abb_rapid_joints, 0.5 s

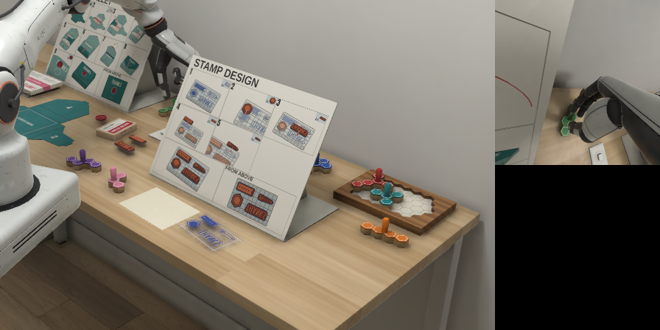R joints -5 65 47 -48 71 58, 852 -4 63, -10 14 -98, 49 -85 -17, 20, tips 21 46 176, 34 87 178, 9 87 178, -14 57 94, -30 56 84. Torso joints 595. Base. Camera -855 -790 802, 84 28 -46, 32 -95 2
MoveAbsJ [-4.8,65.0,46.5,-48.1,70.6,57.8], vmax, fine, tool0;
g_MoveTo 19.7;
Set_thumb [21.1,46.2,176.3];
Set_index [33.9,86.9,178.0];
Set_middle [8.8,87.3,177.7];
Set_ring [-14.1,57.1,93.7];
Set_little [-30.4,55.8,84.0];
Set_torso [595.0];
Set_base [0.0,0.0,0.0];

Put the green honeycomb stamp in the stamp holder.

MoveAbsJ [-4.8,65.9,46.8,-48.1,69.1,59.1], vmax, fine, tool0;
g_MoveTo 3.8;
Set_thumb [21.3,52.2,176.3];
Set_index [33.9,76.4,178.2];
Set_middle [8.8,77.7,177.8];
Set_ring [-14.2,56.6,93.7];
Set_little [-30.1,55.7,83.6];
